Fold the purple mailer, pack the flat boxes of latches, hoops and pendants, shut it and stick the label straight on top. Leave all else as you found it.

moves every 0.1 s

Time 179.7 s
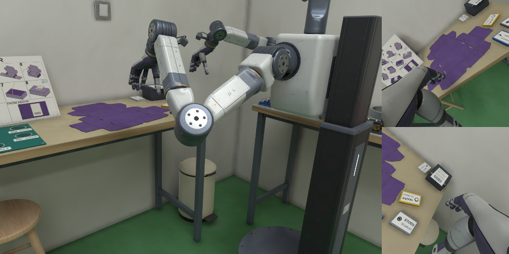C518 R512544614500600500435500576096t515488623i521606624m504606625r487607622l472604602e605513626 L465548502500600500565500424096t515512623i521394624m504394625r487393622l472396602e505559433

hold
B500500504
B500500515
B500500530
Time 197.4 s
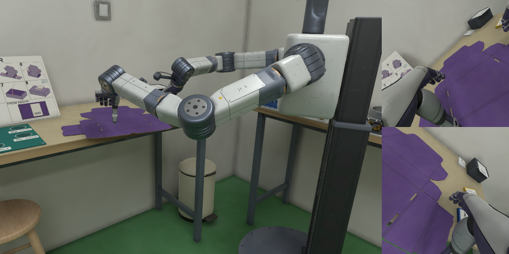C518 R478581555500600501453499588096t515472614i521621614m504622616r488622612l472616593e543530596 L427573513486594531540534415096t515512623i521394624m504394625r487393622l472396602e508554434

Rt517511505i501504498m500502500
Rt548539505i503511493m500507499r499505499l499502498
Rt561569490i504514490m500521494r498511495l496502498
Rt544590469i504517486m500527488r496518489l492504496
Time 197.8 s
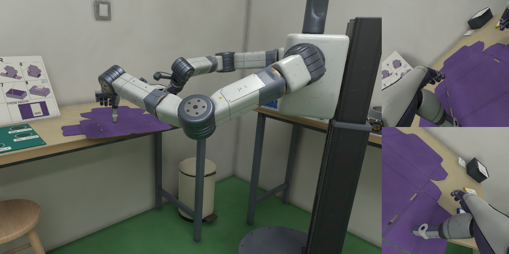C518 R478581555500600501453499588096t575524613i524634606m504638612r486631608l470617593e543530596 L427573513486594531540534415096t515512623i521394624m504394625r487393622l472396602e508554434

Rt501589458i503511490m500519490r496517488l490506493
Rt475563468i502506494
Rt473531486m501503497l496503495
Rt488509497l498503496
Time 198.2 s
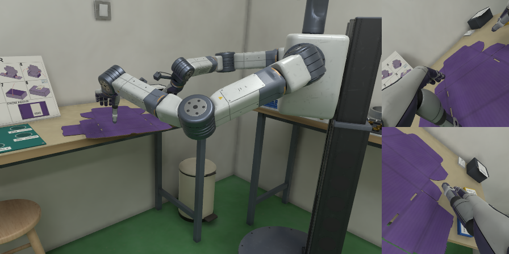C518 R478581554500600501453499588031t560602574i527643597m504652603r483645598l461621588e543530596 L427573513486594531540534415096t515512623i521394624m504394625r487393622l472396602e508554434

R500500501500499501500t493503500l498503496 L501501501
R500501510501493503500r500500499 L507504503496499498500
R499502520502487504500l499503497 L514508507493499497500
R499502525503484505500l500501498e517494531 L517508509492499497500
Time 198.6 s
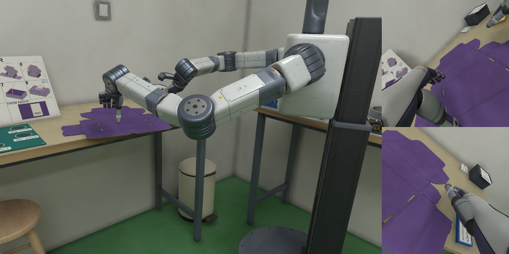C518 R478582560495600503442495581030t556604574i527643597m505653602r483645597l460623585e546530602 L431575515488596525541527413096t515512623i521394624m504394625r487393622l472396602e508554433

R499503525503483506500l500502497 L519509510491499496500
R499503525502483506500l500499500 L518509509492499496500
R499502525502484506500l500499501 L518510509492499496500
R499502524503484506500 L517510509492499496500
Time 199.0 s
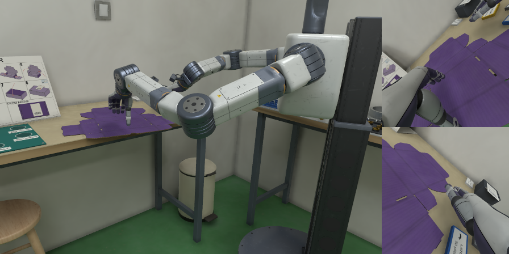C518 R476583571485599504424486564029t556604574i527643597m505653602r483645597l460623585e555529615 L439580519494599512544514411096t515512623i521394624m504394625r487393622l472396602e507553434

R499502524503484506500 L516511508492499496500
R499502525502484506500e526496526 L512513505494500497500
R498502525502484506500 L507513503497500498500
R498502525502484506500 L503512501500500500500
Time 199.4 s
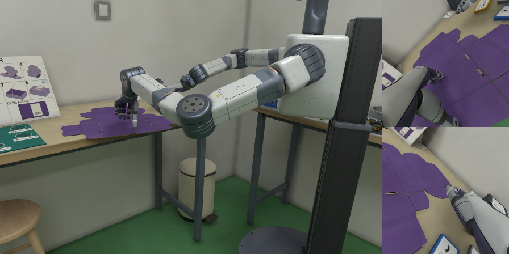C518 R475584580476597504414477545029t556604574i527643597m505653602r483645597l460623585e565528627 L444584521498600505545506411096t515512623i521394624m504394625r487393622l472396602e507554436

R499503525502484506500 L501509500502500502500
R499503525502484506500 L501505498505500504500
R499503524503484505500 L502502498507500506500
R499503525503483506500 L501502497507500506500
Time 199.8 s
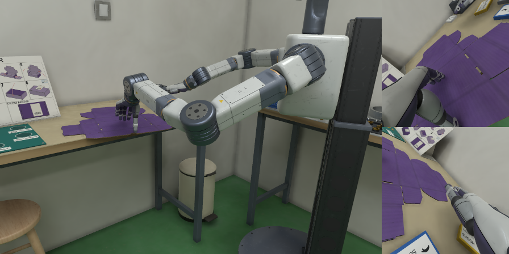C518 R474585592467594500407468518029t556604574i527643597m505653602r483645597l460623585e577528635 L444587520490599513544516412096t515512623i521394624m504394625r487393622l472396602e510557432

R498502525502483506500 L502502497507500506500
R498503525502484506500e518495509 L502502498507500506500
R498503526502484506500 L501503498508500505500
R498505525502484506500 L501503497508500505500
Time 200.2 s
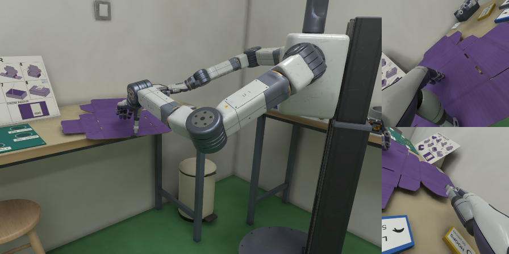C518 R473586602460592495408460497029t556604574i527643597m505653602r483645597l460623585e585526640 L444587520483596522543527414096t515512623i521394624m504394625r487393622l472396602e514561427

R499511524502485505500 L502503497507500506500
R499526518501489504500 L501502498507500506500
R497537510501493503500 L501502498507500506500
R486531500 L500502499505500503500
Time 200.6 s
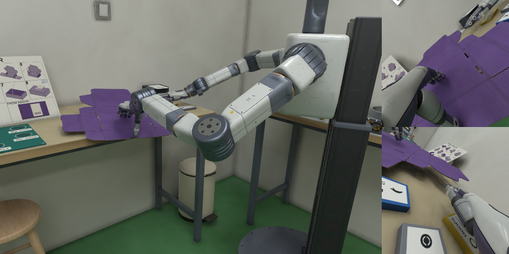C518 R472598609456589490413455480030t556604574i527643597m505653602r483645597l460623585e586531640 L445588519474591532540540418096t515512623i521394624m504394625r487393622l472396602e518564422

R472515495 L500502500502500501500
R466506492
R466503492
R467501493
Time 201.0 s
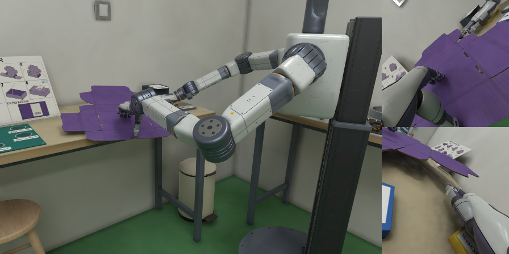C518 R457600606456589490413454480030t556604574i527643597m505653602r483645597l460623585e574534632 L445588519474591533540541418096t515513623i521394624m504394625r487393622l472396602e519565422

R466501493
R466501493
R466500493500500500500
R467501493
